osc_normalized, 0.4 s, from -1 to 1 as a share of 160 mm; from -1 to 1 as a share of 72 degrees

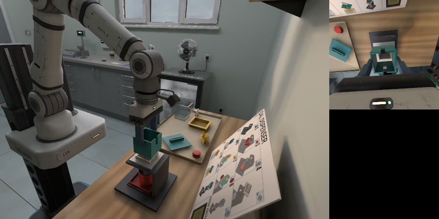R 546 18 1025, 0 0 -100, 1 -100 0, 65. Base. Camera 791 -349 1322, -42 81 -42, 88 47 4

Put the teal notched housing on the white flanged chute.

[-0.002, -0.004, -0.008, 0.000, 0.000, 0.000, -0.01, 0.000, 0.000, 0.000]
